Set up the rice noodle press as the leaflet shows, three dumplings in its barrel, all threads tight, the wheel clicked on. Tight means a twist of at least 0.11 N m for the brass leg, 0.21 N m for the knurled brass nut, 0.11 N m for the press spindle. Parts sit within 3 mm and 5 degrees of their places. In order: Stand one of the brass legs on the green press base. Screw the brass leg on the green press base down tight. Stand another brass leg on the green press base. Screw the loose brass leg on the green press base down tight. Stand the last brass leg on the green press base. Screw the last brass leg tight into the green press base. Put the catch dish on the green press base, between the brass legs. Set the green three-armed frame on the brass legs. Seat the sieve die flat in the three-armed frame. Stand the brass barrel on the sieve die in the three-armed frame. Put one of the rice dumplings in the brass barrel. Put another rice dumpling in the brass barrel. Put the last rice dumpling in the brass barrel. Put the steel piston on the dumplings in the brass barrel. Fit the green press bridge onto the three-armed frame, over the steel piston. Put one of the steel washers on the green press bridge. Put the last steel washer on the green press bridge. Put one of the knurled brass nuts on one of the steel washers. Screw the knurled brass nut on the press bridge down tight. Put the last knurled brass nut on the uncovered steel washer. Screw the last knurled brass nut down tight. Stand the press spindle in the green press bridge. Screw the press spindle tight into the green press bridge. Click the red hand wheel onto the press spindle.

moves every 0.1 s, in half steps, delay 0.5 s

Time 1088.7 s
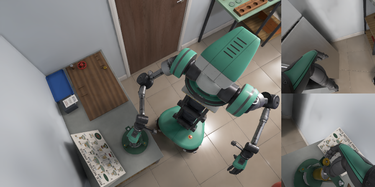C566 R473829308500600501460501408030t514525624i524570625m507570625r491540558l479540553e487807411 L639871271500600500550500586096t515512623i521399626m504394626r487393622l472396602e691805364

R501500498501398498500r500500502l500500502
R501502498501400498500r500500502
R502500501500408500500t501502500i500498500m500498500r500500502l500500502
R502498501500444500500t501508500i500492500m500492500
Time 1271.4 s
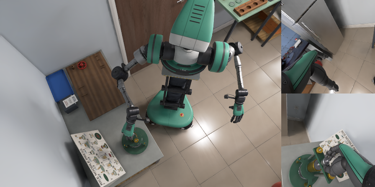C566 R465829319501600500445500416020t511529624i524565625m506562624r490540559l479540554e446802417 L655871361500600500502500600096t515512623i521399626m504394626r487393622l472396602e655805468

R502498494t512512497r500501499
Rt513512497r499501499
hold
hold
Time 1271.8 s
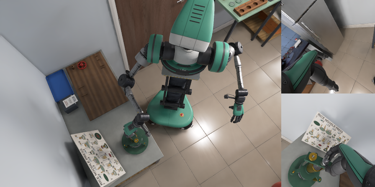C566 R465829319500600500410500457017t509531623i524564625m506561624r490541557l478541552e456805406 L654871361500600500502500600096t515512623i521399626m504394626r487393622l472396602e655805468

R502498494501482498500t514520493i498488496m500496498r500501500
R502498494501464498500t511519494i498489496m500495498
R504498495500470500500t503507499i500496499m500499500
R505498493500486500500t498499500i501500500m500502501r500499500
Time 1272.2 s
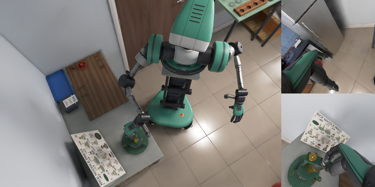C566 R465829319499600500410500457017t509531624i524564625m506561624r490542556l478542551e456805406 L655871361500600500502500600096t515512623i521399626m504394626r487393622l472396602e655805468

R505498493501494498500t498498500i500501500m500503501
R505500493501486498500t499498500i500502500m500503500
R503500497500450500500t500498500i500502500m500503500e468486535
R500500500500412500500t502496500i500505500m500506500r500500501l500499501
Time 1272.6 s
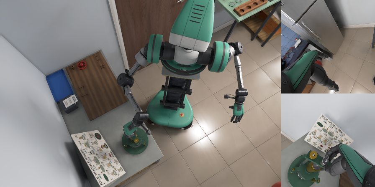C566 R465829319499600500418500443017t512531624i523565625m506559623r490543556l478542551e453805409 L654871361500600500502500600096t515512623i521399626m504394626r487393622l472396602e655805468

R497500503501394498500t505495500i500504500m501507500r500498503
R497502503501390498500t506496500r500499506l501498505
R497500501499392497500t504499500m501503501l501499504
R499500497499400497500r500500503l501498504
